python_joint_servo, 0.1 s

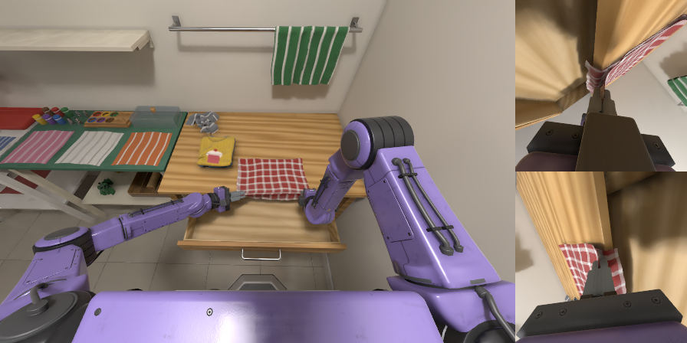R joints 107 -7 2 111 -8 58 -105, 510 -210 829, 72 0 -70, -70 0 -72, 2. L joints 42 49 95 93 -16 -9 19, 503 73 835, 45 -78 -43, 70 0 72, 6. Torso joints 840. Base. Head 0 54. Camera 123 0 1546, 58 0 -81, 0 -100 0
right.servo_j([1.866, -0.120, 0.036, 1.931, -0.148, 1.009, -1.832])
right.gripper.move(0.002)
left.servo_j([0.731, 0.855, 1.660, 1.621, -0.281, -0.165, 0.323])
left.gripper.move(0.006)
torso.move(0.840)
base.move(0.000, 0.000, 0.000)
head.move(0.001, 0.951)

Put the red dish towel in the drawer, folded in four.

right.servo_j([1.869, -0.119, 0.037, 1.931, -0.146, 1.006, -1.832])
right.gripper.move(0.017)
left.servo_j([0.735, 0.857, 1.658, 1.622, -0.280, -0.166, 0.325])
left.gripper.move(0.021)
head.move(0.003, 0.950)
